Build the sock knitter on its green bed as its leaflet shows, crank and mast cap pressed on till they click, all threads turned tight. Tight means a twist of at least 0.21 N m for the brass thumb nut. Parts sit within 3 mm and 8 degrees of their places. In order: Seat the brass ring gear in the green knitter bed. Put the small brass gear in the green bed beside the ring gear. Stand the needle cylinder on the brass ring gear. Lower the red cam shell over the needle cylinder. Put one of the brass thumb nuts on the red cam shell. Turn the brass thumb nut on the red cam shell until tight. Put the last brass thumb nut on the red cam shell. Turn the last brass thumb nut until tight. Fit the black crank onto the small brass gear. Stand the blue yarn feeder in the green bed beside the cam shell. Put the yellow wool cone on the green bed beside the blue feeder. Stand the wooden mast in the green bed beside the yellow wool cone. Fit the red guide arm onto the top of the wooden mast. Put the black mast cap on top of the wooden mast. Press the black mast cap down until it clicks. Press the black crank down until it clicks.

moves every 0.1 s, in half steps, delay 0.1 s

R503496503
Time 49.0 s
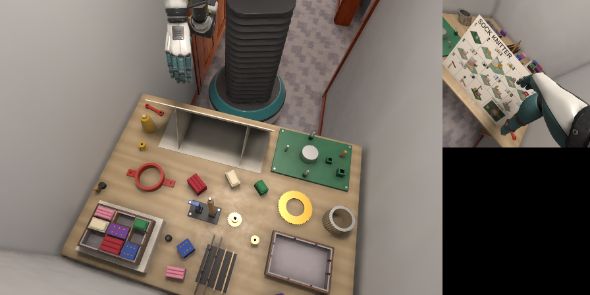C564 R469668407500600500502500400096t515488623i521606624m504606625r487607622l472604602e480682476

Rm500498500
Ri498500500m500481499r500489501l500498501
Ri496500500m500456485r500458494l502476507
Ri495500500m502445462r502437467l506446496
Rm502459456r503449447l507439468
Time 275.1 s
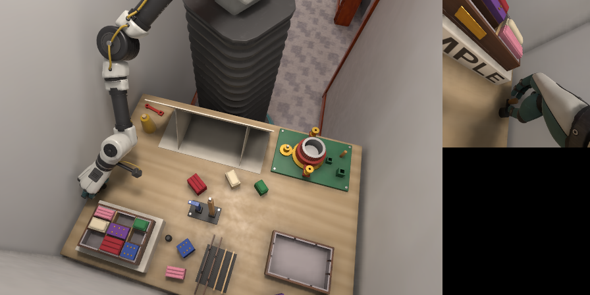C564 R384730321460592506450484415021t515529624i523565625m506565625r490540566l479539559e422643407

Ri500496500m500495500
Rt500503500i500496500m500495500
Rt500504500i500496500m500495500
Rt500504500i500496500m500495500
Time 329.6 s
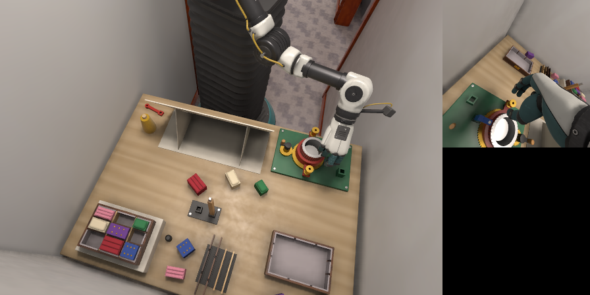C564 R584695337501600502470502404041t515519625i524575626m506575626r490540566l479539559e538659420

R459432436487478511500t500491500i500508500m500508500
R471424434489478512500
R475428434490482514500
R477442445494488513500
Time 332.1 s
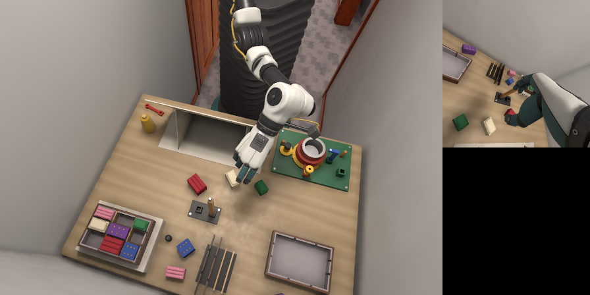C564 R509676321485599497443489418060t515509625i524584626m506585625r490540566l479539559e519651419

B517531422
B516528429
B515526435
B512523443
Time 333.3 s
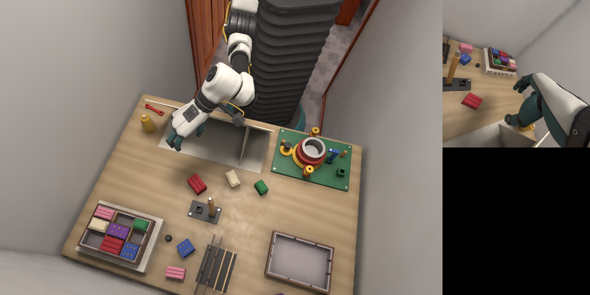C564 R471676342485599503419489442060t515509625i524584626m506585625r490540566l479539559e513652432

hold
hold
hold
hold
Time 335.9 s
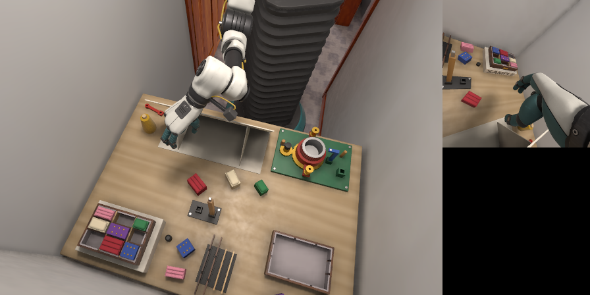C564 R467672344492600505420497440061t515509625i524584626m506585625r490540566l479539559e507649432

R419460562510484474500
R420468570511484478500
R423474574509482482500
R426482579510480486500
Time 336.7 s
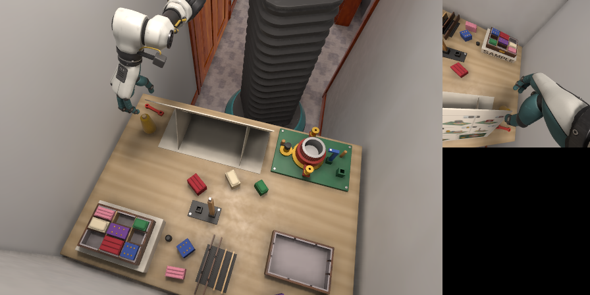C564 R435663372514597520439525425061t515509625i524584626m506585625r490540566l479539559e469638452

R449560561501482506500
R463580545495484507500
R475592531489486508500
R486600523483486509500
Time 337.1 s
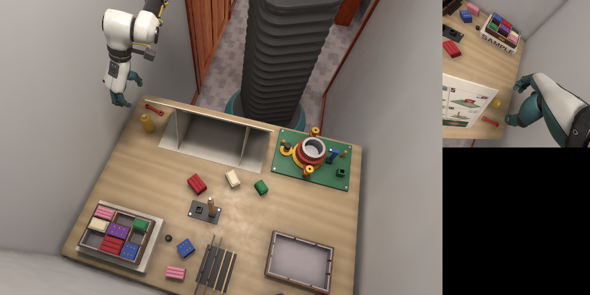C564 R424676384508597523449524418061t515509625i524584626m506585625r490540566l479539559e456632471

R491602520479488508500
R499598518477488506500
R503590520476488504500
R507566517480490501500
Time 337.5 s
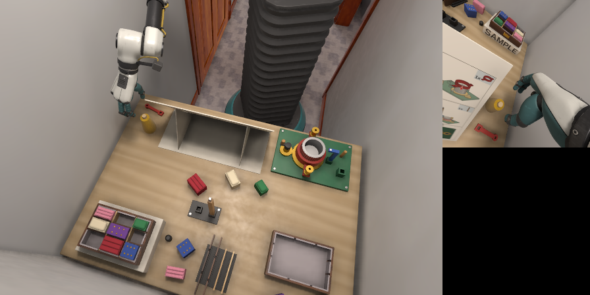C564 R421697388501599511456510411061t515509625i524584626m506585625r490540566l479539560e453632482

R508544513486492500500
R507520505492496501500
hold
hold
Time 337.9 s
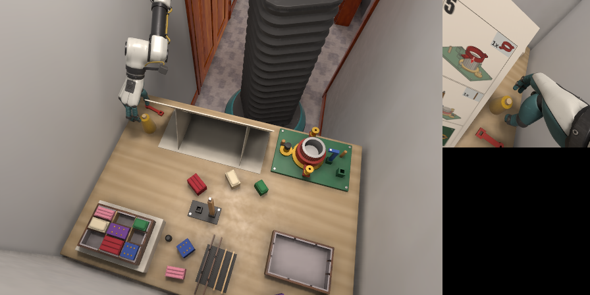C564 R422708390500600500461500408061t515509625i524584626m506585625r490540566l479539559e455637487

hold
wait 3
R504494501
hold
hold
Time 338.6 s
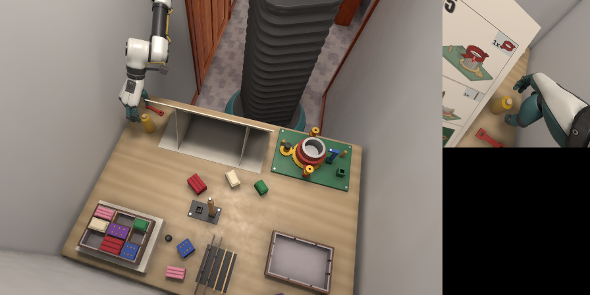C564 R422708390500600500461500408061t515509625i524584626m506585625r490540566l479539560e454637487

hold
R502514498
R501532496t500503500i500497500m500497500
R503544495t500504500i500499500
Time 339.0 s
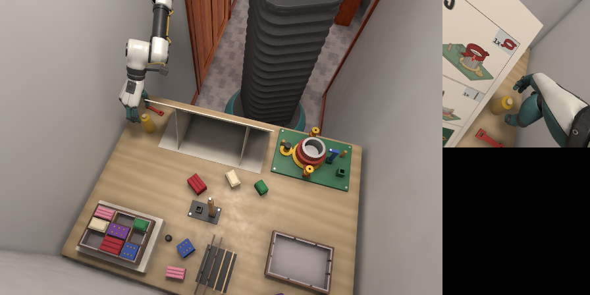C564 R422710389500600500461500408060t515509625i524584626m506585625r490540566l479539560e455638487

R504542497t500503500i500498500
R504534499t500505499i500498499m500497499r500500499
R504522499t500499500i500500499m500499500r500501500
R504510501t500499500i500500499
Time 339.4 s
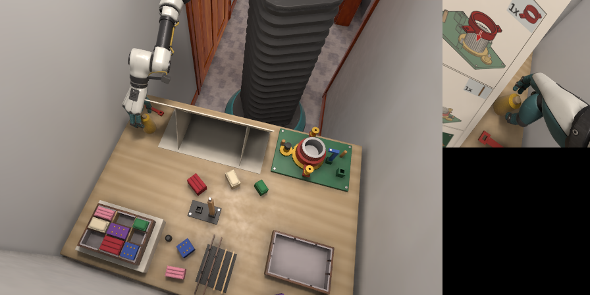C564 R422718389500600500461500408052t515514624i524581625m506581625r490540566l479539559e461647484

Ri500501500m500501500r500500501
hold
Rt500505500i500495501m500495500
Ri500495500m500495500
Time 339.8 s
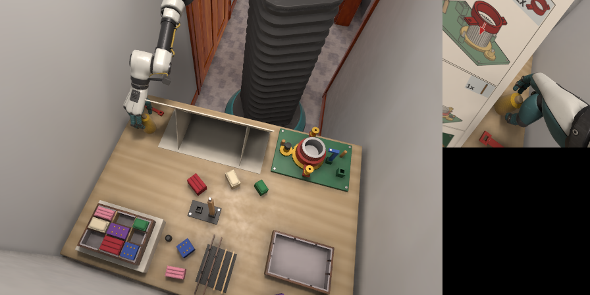C564 R422720389500600500461500408053t515513625i524581625m506581625r490540566l479539560e463649483

Ri500495500m500495500
Rt500504500i500495500m500495500
Rt500504500i500495500m500495500
Rt500504500i500495500m500495500
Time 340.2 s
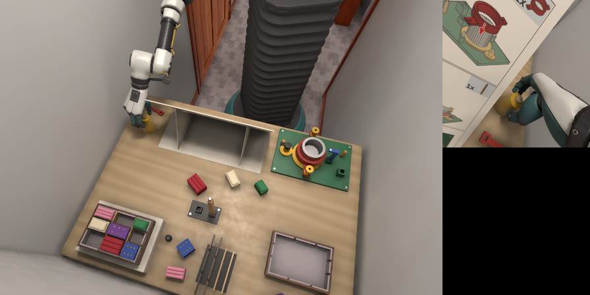C564 R422720389500600500461500408040t515519625i524574625m506573625r490540566l479539560e463649483

Rt500505500i500495500m500495500
Rt500505500i500495500m500495500
Rt500500499i500495500m500501500
Rt500505499i500498499m500498499r500500499
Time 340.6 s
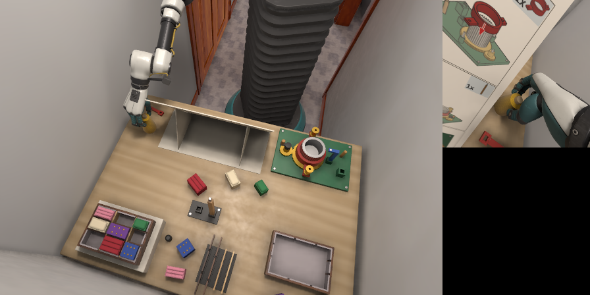C564 R422719389500600500461500408035t515521625i524570626m506571626r490540566l479539560e463649483

Rt501512497i499496499m500495498r500500497l500501498
Rt501518496i499495498m500492497l501500497
Rt501513498i499495499m500494499r500500497l501501497
Ri499494499r500500497l501501498
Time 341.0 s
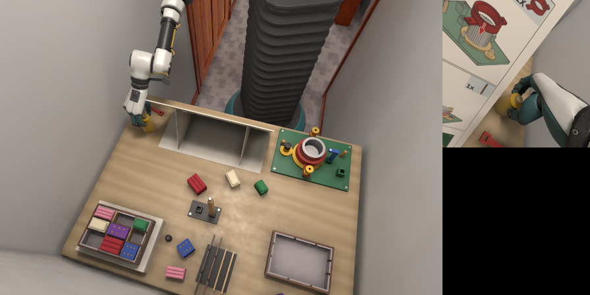C564 R422720389500600500461500408033t515522624i524570625m506571625r490540564l479539557e463649483

Rm500494498r500500497l500500498
Rt501513498m500493498r500500497l500500498
Rt501513497r500500497l500500498
R502494500t501514497l500501498
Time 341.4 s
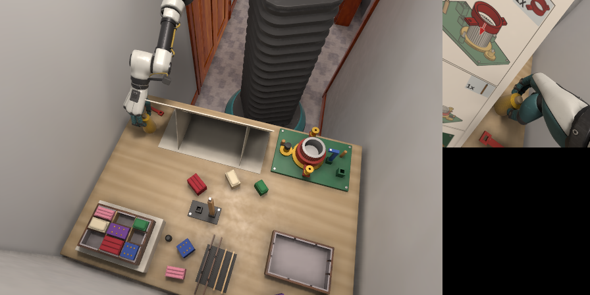C564 R422720389500600500461500408033t515522625i524570625m506570625r491540560l479540555e463649483

R502482500r500501497l500501498
R502464500t501515497i499493499l500501498
R500438502i499493498m500492497l500501498
R502418500r499501499
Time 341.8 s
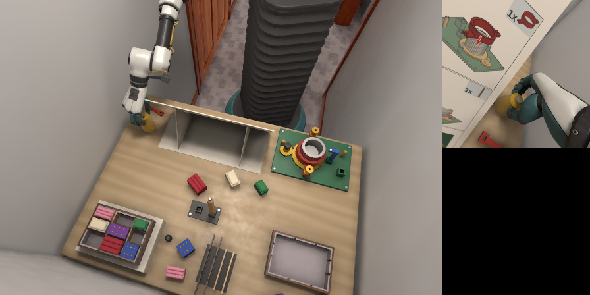C564 R422715389500600500461500408033t515522624i524570626m506570625r491541557l479541552e461647484

R502408489498502500500t501517496i499492498
R500408474494504501500r499501499
R492410455488504502500r500502499
R488414441486506502500
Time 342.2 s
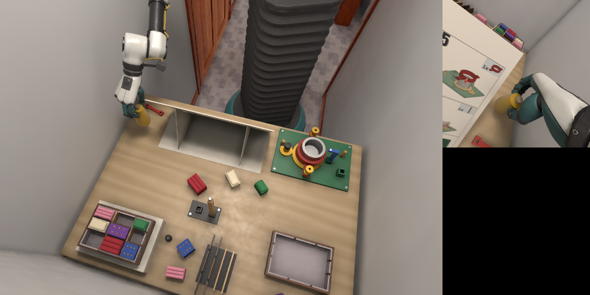C564 R421698385499600497459497409032t515522624i524570625m506570625r490542556l478542551e452632486

R485414432485508505500
R488420427485508505500
R501432423488506504500
R519448422494502501500
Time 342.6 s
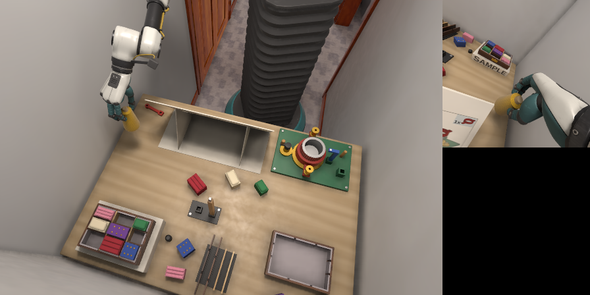C564 R418681370497599486455486412032t515522624i524570625m506570625r490543556l478542551e455634478

R548470421500496498500
R573488425505488495500
R591500436509482494500
R595506448511480494500
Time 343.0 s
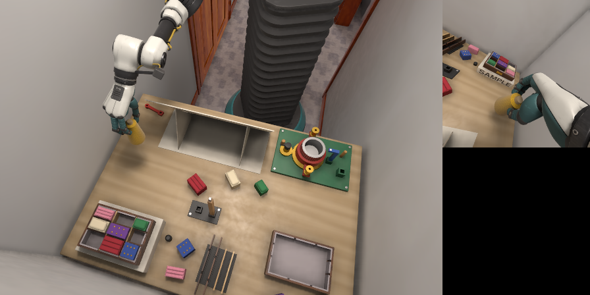C564 R431677353500599489461490409032t515522624i524570625m506570625r490543556l478542551e471644454

R600514457513478494500
R601516463513476494500
R597516472511476494500
R592516479511476494500
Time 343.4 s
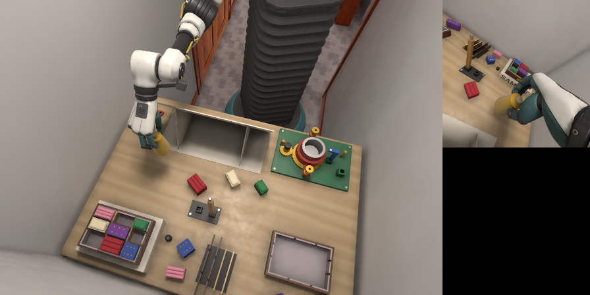C564 R449681345505600498474499403032t515522624i524570625m506570625r490543556l478542551e481646445

R571512488510480496500
R550506496506486497500
R527502502
hold
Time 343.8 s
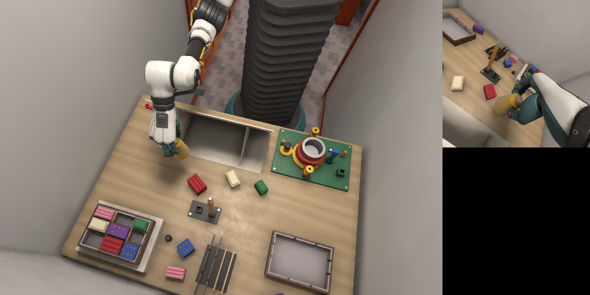C564 R462684343508600504486505401032t515522624i524570625m506570625r490543556l478542551e489647439

hold
hold
hold
hold
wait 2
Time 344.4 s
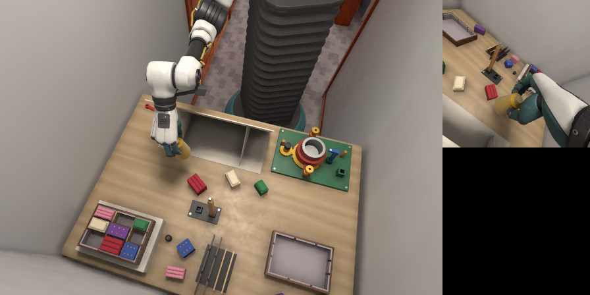C564 R462684343508600504486505401032t515522624i524570625m506570625r490543556l478542551e489647439

B500500502
B500500511
B501500524
B501500537
R504496501502500500500 B501500548
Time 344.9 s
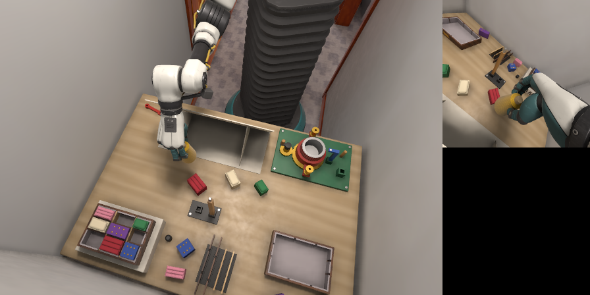C564 R470684338508600504491505401032t515522624i524570625m506570625r490543556l478542551e491647436

B501500560
B502501569
B502501575
B502501577
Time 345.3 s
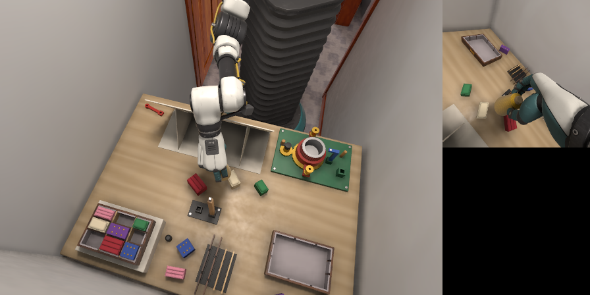C564 R501684322507600507508506401032t515522624i524570625m506570625r490543556l478542551e503647423

B502500580
B502500577
B502500575
B502501568
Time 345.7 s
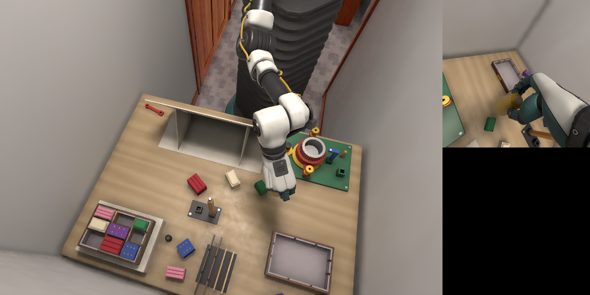C564 R544684309506600508531506405032t515522624i524570625m506570625r490543556l478542551e524647409

B502500560
B502500551
B501500539
B500501525
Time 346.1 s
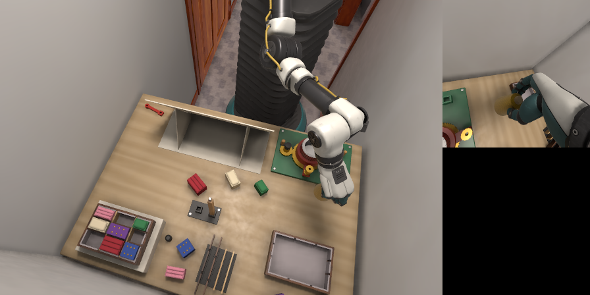C564 R577684306504600509546506411032t515522624i524570625m506570625r490543556l478542551e541647400

B500500512
hold
hold
hold
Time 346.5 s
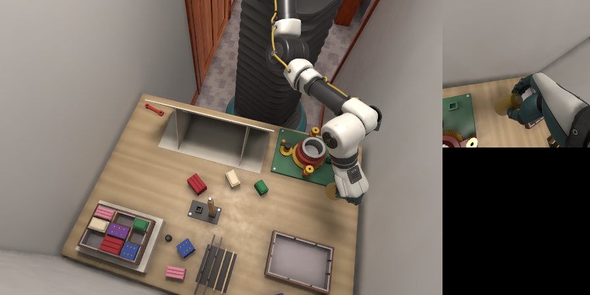C564 R583684307504600509549506413032t515522624i524570625m506570625r490543556l478542551e546647399

hold
hold
hold
hold
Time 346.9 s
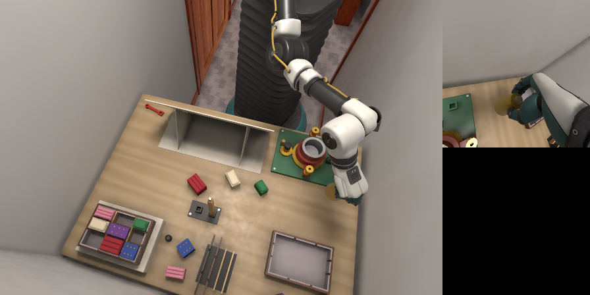C564 R583684307504600509549506413032t515522624i524570625m506570625r490543556l478542551e546647399

hold
E495500
E474501
E441502
E409502
E390503
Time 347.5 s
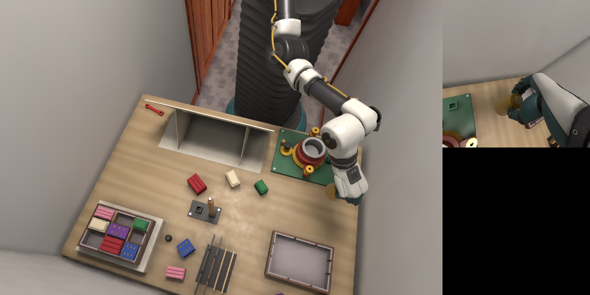C564 R583684307504600509549506413032t515522624i524570625m506570625r490543556l478542551e546647399

E392502
E414502
hold
hold
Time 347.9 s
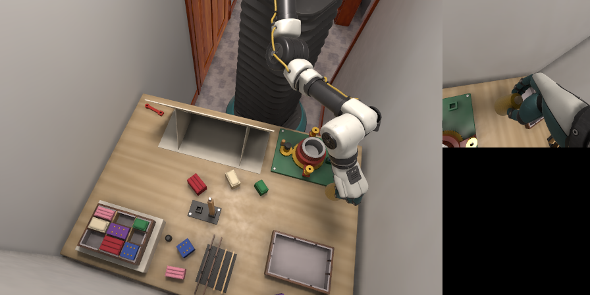C564 R583684307504600509549506413032t515522624i524570625m506570625r490543556l478542551e546647399

hold
hold
hold
hold
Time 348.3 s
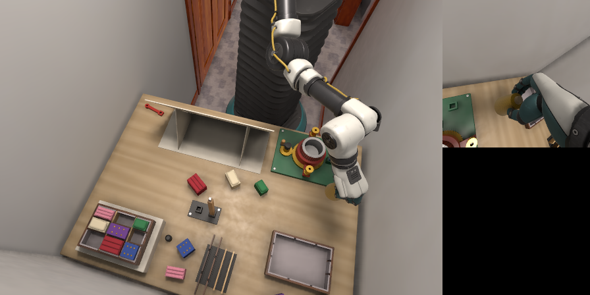C564 R583684307504600509549506413032t515522624i524570625m506570625r490543556l478542551e546647399

hold
R512500515
R528506531498498502500
R546514551499496506500
R560514565497494506500
R572510580497494504500
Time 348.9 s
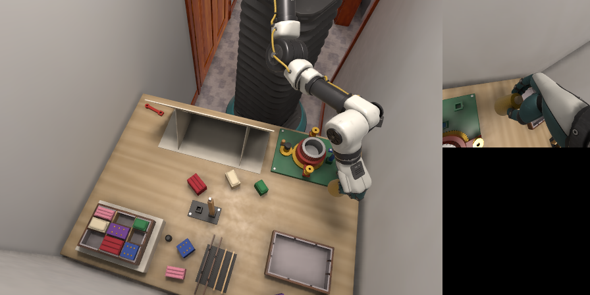C564 R588686311502600508550506414032t515522624i524570625m506570625r490543556l478542551e547651402

R571504586496494502500
R567500591494494501500
R561498593494496501500
R554496600494496499500
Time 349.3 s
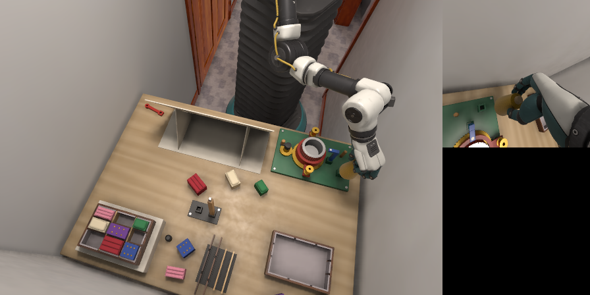C564 R602688328500600505553504416032t515522624i524570625m506570625r490543556l478542551e552662413

R544500601
R529520595496498498500
R518540580
R508550551498500500500
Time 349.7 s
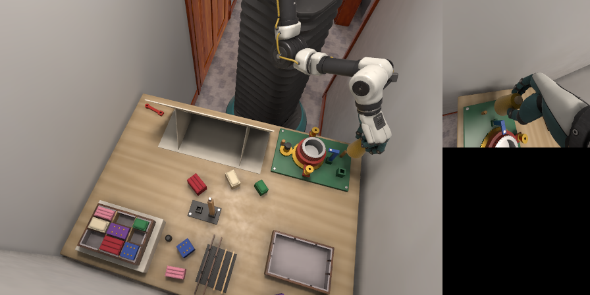C564 R612691350500600500555500416032t515522624i524570625m506570625r490543556l478542551e556674432

R503550524
R499544506
R500534502
R500518502
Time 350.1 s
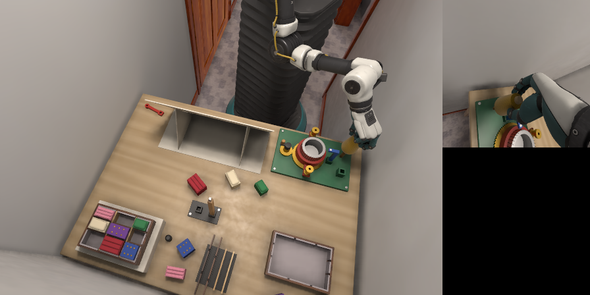C564 R612700354500600500555500416032t515522624i524570625m506570625r490543556l478542551e555676437

hold
hold
hold
R502502502
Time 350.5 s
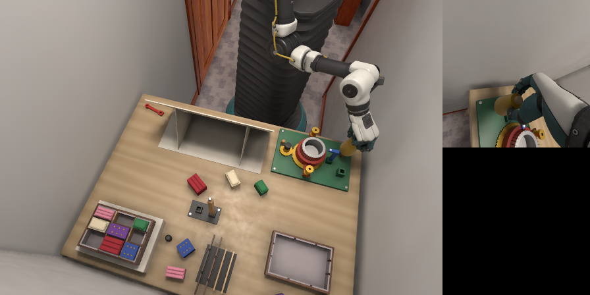C564 R612703354500600500555500416032t515522624i524570625m506570625r490543556l478542551e555676437

R504510502
R502512502
R500510502
R500504502
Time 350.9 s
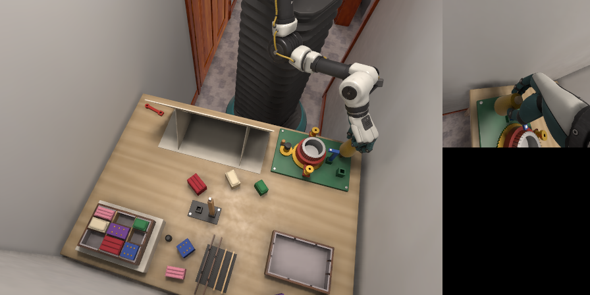C564 R613705354500600500555500416032t515522624i524570625m506570625r490543556l478542551e555676438

R500500504
hold
hold
R500510502498500500500
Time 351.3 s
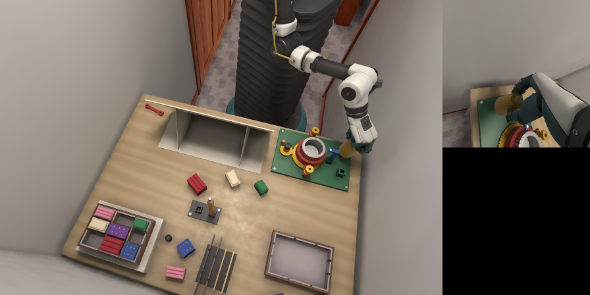C564 R613706354500600500555500416032t515522624i524570625m506570625r490543556l478542551e555676438

R500524502
R500536502
R500536502
R500530504
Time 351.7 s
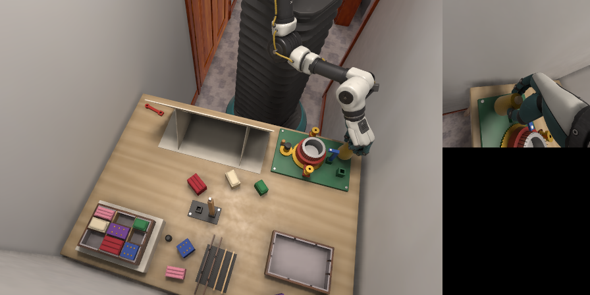C564 R613712354500600499555499416032t515522624i524570625m506570625r490543556l478542551e555677439

R500518504
R500506502
hold
hold
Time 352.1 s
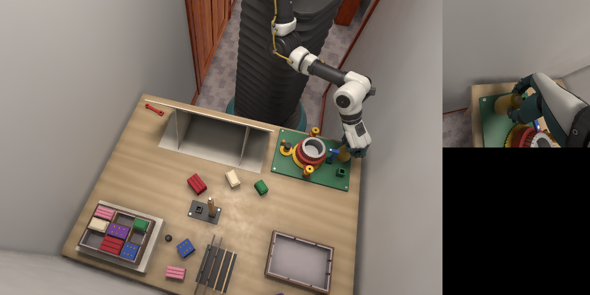C564 R613716354500600499555499416032t515522624i524570625m506570625r490543556l478542551e555677440

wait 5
Rt500509498i500496499m499496499
Rt500501500i500499500m500499500
Rt500498500i500502500m500502500
Rt500496500i500504500m501504500
Rt500492500i500510500m500509500r500499502l500499501
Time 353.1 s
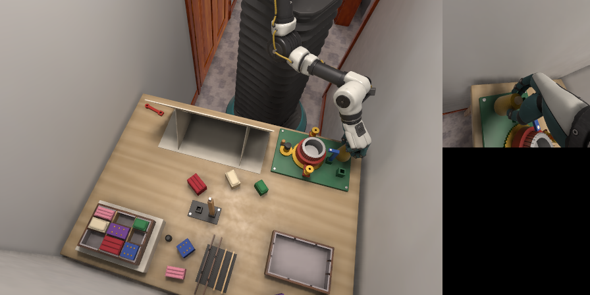C564 R613716354500600499555499416036t515520625i524571625m506572625r490543556l478542551e555677440

Rr500497503l500499503
R500498502t500496500i500505500r500499505l500499503
Rm500501500r500499503l501498506
Rr500501505l500500503
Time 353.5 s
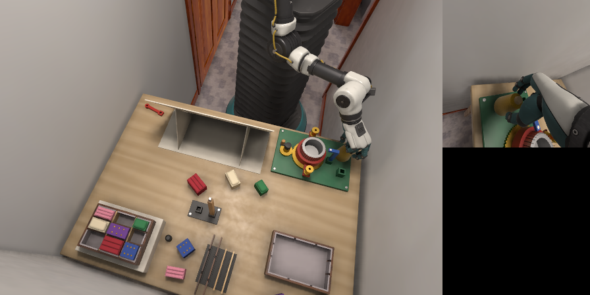C564 R613716354500600499555499416051t515513625i524580625m506580625r490541560l478540554e555677440

Rr500499505l500500503
Rl500500502
Rr500499503
hold
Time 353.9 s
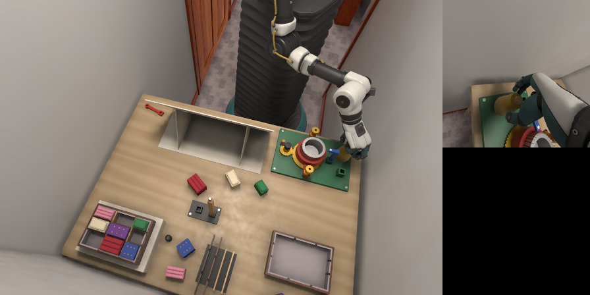C564 R613716354500600499555499416051t515513625i524580625m506580625r490540566l478539559e555677440

Rl501500501
hold
R500490502
R500480502
R502468502
R502458502
